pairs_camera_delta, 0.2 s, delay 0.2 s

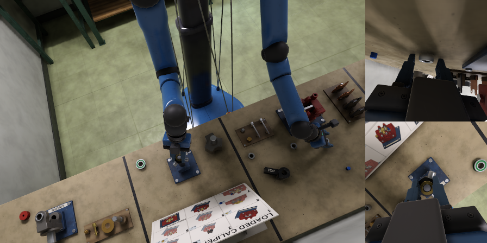R -15 140 932, 4 72 70, -98 -10 16, 27. L 623 79 1045, 78 22 58, -5 -91 41, 45. Base. Camera 1071, -11 -40 -91

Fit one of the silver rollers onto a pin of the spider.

R: position x=+0 y=+2 z=+3 rotation rx=+0.3 ry=+0.4 rz=-0.2 grip=-27 | L: position x=+0 y=+1 z=+2 rotation rx=+0.0 ry=+0.0 rz=+0.1 | base forward=+0 left=+0 turn_left=+0.0
